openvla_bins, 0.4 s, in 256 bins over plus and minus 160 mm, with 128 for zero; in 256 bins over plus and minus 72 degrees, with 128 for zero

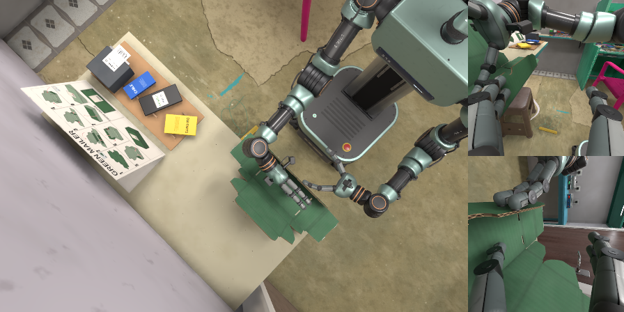R 214 146 1385, 62 74 27, 25 14 -96, 126, tips 0 -74 146, 12 74 147, -12 74 147. L 299 42 1434, -79 -55 27, 59 -80 10, 126, tips 0 74 146, 12 -71 147, -12 -67 149. Base. Camera 2337, 0 -13 -99

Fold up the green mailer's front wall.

128 128 128 128 128 128 255 128 128 128 128 128 128 128 128 128 119 136 131 128 128 128 255 128 128 128 128 128 128 128 124 126 128 128 128
